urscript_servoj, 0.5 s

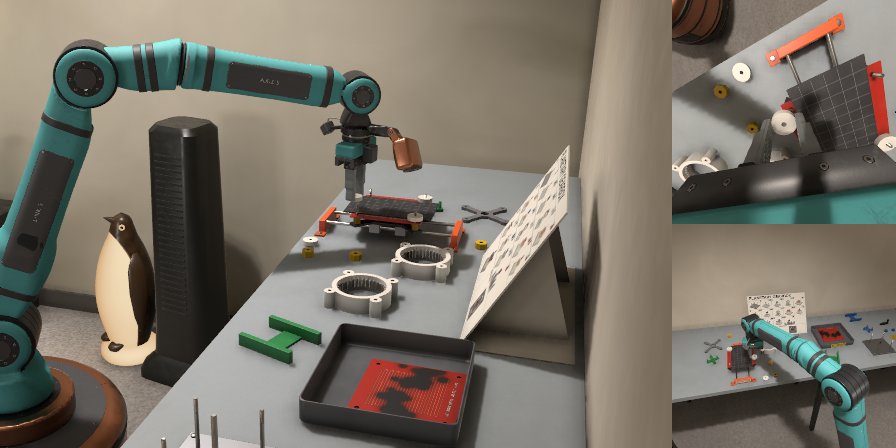R joints 2 17 83 0 80 40, 827 -26 116, -1 0 -100, 67 74 -1, 31. Base. Camera 358 -1676 687, 23 91 -35, 97 -24 2
servoj([0.0336, 0.2949, 1.4516, -0.0027, 1.3972, 0.7001])
rq_move(183)
set_base([0.000, 0.000, 0.0000])

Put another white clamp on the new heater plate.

servoj([0.0242, 0.3100, 1.4477, 0.0015, 1.3797, 0.7000])
rq_move(192)
set_base([0.000, 0.000, -0.0001])
